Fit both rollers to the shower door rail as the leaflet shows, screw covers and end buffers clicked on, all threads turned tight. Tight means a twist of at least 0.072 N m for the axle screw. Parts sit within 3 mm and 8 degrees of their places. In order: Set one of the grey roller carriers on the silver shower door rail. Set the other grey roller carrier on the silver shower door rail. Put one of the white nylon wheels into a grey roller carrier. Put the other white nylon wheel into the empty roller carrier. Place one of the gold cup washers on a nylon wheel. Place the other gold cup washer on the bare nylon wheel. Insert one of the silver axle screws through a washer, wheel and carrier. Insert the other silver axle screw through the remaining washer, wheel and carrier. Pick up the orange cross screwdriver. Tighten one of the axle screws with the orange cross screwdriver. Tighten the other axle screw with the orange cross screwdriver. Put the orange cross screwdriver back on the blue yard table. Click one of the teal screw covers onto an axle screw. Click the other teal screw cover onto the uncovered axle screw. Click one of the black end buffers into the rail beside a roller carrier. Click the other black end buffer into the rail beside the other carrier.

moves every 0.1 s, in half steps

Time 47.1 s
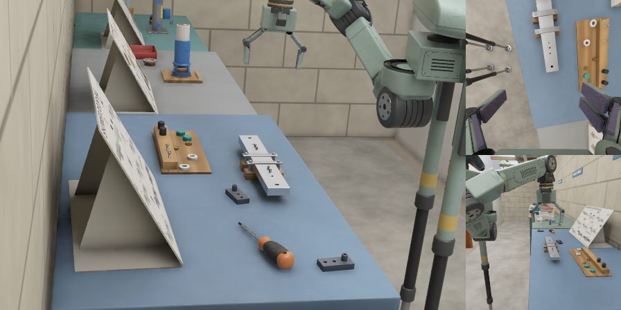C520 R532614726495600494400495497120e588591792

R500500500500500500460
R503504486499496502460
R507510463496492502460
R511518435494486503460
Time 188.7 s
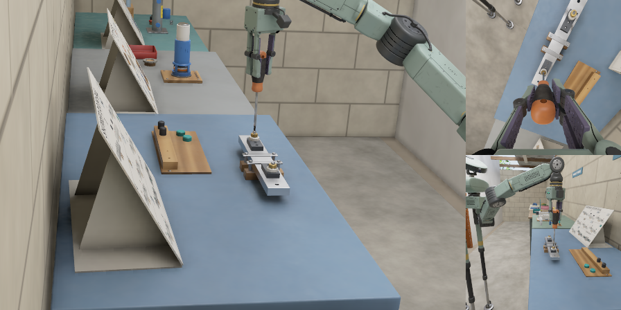C520 R524611705500600500415500448030e606588701

R497506499500612500500
R497506499502618499500
R497504499502620499500
R498504501500618500500
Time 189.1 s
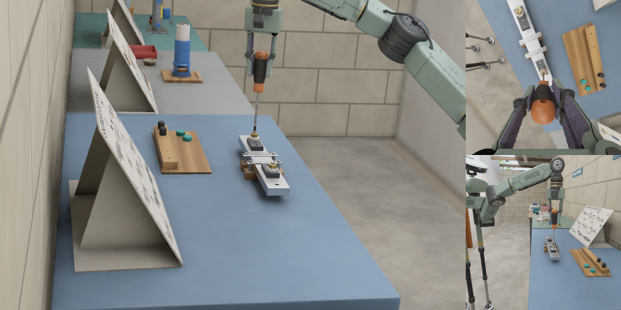C520 R524611705500600500404500529030e607586700

R499504503500618500500
R499504503500620500500
R498504501501618497500
R499504503501618497500
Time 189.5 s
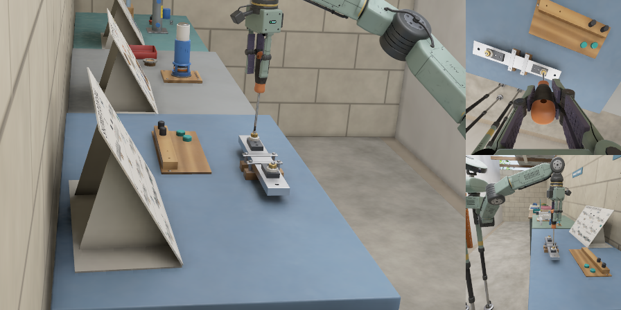C520 R523611705500600500460500592030e607584699

R501504502499618498500
R501504502500618500500
R501504502499618498500
R501504502499618498500e497502499
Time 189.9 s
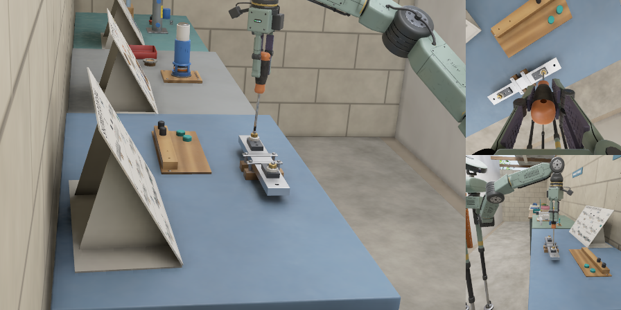C520 R523611706499600500543500590030e608582698

R501504502499618498500
R501504502499618498500e499504503
R503504501499618498500
R502504499499618498500e502504504
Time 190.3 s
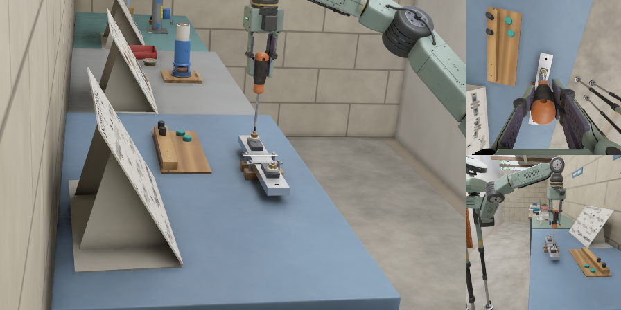C520 R524611706499600500597501526030e608582698

R502504499499616498500
R502504499499616498500e498506501
R502504499500618500500
R502502499498608501500e502504504
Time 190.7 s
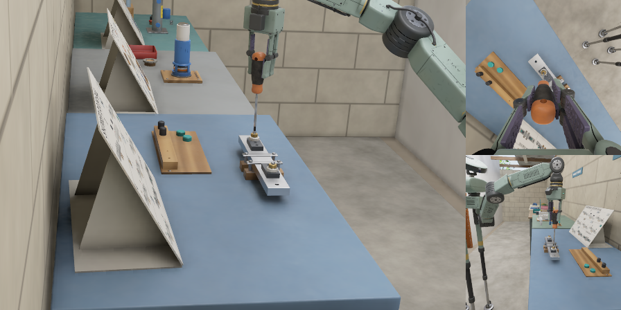C520 R524611706500600501584501445030e608582698

R502496499498570501500
R500490500500520500500
R500490500500458500500
R498494501500410500500
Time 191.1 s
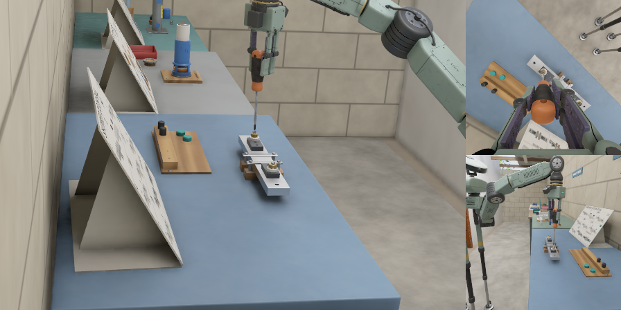C520 R524610706500600500584500446030e608583698

R498500501499386498500
R497500499500382500500
R497500499500384500500
R499500498500384500500
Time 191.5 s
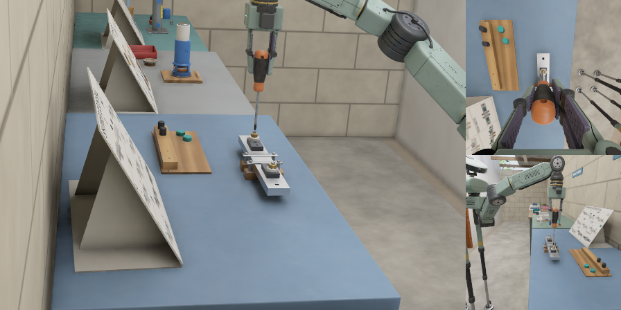C520 R524610706500600500596500528030e606585699

R499500498500382500500
R499500498500384500500
R499498498500384500500
R499500498500384500500
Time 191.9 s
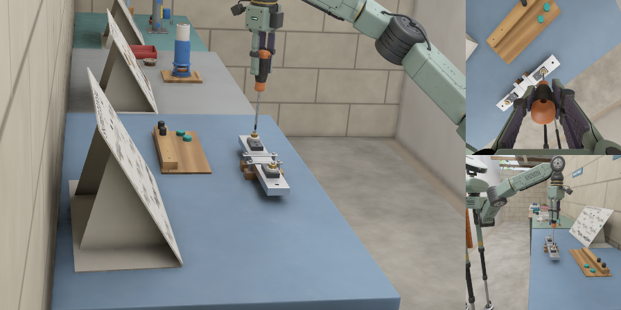C520 R523610706500600500551500586030e605587700

R499500498500382500500
R499500498500384500500
R501500497500384500500
R502500499500384500500
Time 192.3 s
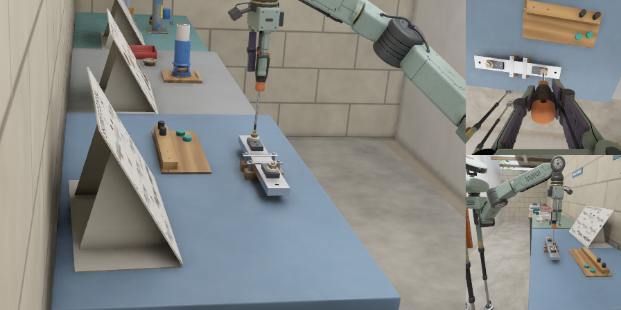C520 R523610705500600500458500591030e604589700

R502498499500382500500
R502498499500384500500e503498501
R502500499502382499500
R503500501502384499500
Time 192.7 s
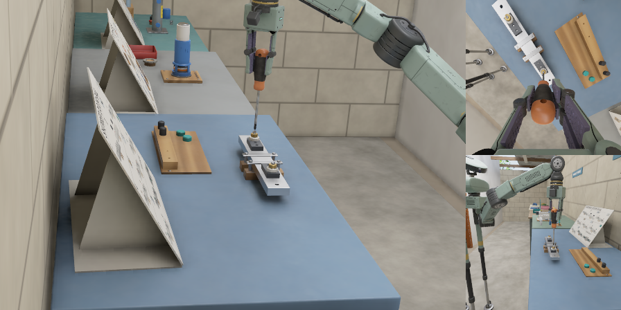C520 R524610705500600500404500529030e604589701

R502500499500384500500e503498501
R503500501499382498500
R503498501500382500500e502496499
R500500500500390500500
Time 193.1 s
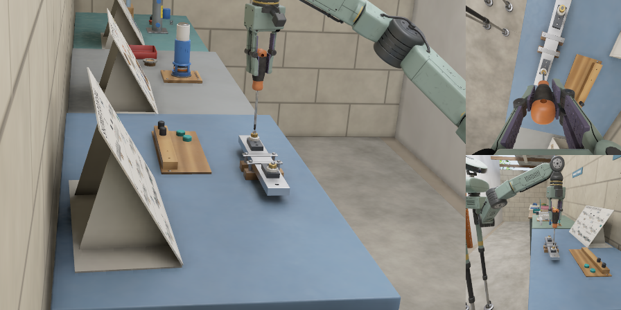C520 R524610705500600500415500447030e605589701

R500506500500428500500
R500512500
R501510502
R500506500500500500500
